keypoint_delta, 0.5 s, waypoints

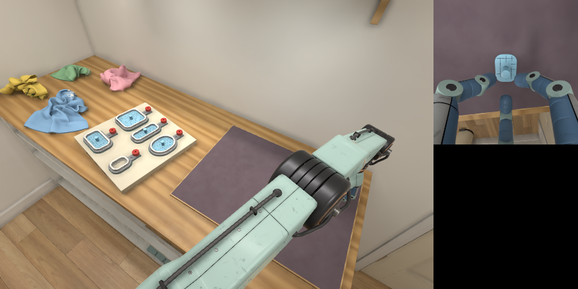R 427 660 413, -1 100 -1, 95 1 31, 28, tips 0 -22 147, 19 11 147, -19 11 146. Base. Camera 1551, 3 72 69, 100 -4 0

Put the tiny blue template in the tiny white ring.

R498542500496500500505499502i500500500m500500500 B500500500
